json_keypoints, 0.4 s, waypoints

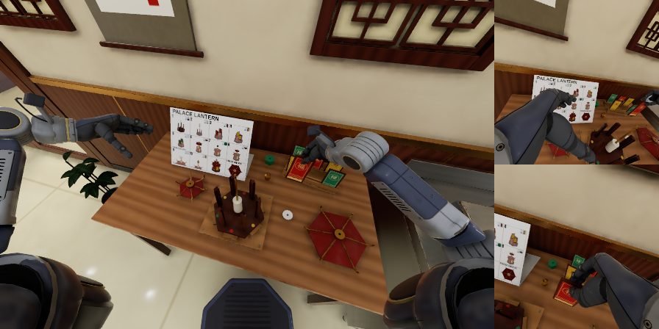R 508 -196 287, 14 36 -92, 94 -35 1, 1, tips 15 38 124, 24 53 125, 6 54 125, -10 42 56, -22 41 51. L 489 323 389, -11 -78 -62, -99 14 0, 96, tips 15 12 123, 21 -106 124, 4 -106 125, -13 -107 122, -28 -104 102. Base. Camera 110 1 738, 64 0 -77, 1 -100 0
{"right": {"points": [490.4, -239.0, 398.1, 498.0, -192.3, 287.3, 517.3, -199.5, 287.5], "thumb": [15.2, 37.9, 123.6], "index": [24.1, 53.3, 125.0], "middle": [6.5, 53.8, 124.9], "ring": [-10.2, 42.2, 56.3], "little": [-21.7, 41.2, 51.2]}, "left": {"points": [502.3, 416.3, 463.3, 431.8, 330.8, 389.1, 546.7, 314.7, 389.2], "thumb": [15.0, 12.0, 123.1], "index": [21.1, -105.7, 124.2], "middle": [4.0, -106.2, 125.3], "ring": [-12.5, -106.9, 121.5], "little": [-28.1, -104.4, 102.2]}, "base": [0.0, 0.0, 0.000]}

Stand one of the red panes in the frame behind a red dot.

{"right": {"points": [469.9, -157.1, 429.5, 477.7, -106.1, 320.7, 496.7, -112.3, 321.0], "thumb": [16.3, 48.7, 119.6], "index": [22.7, 47.8, 122.9], "middle": [5.4, 49.2, 122.6], "ring": [-10.2, 43.6, 55.6], "little": [-21.0, 40.4, 51.7]}, "left": {"points": [502.2, 416.3, 463.6, 431.9, 330.9, 389.2, 546.8, 314.8, 389.6]}, "base": [-0.1, 0.0, 0.000]}
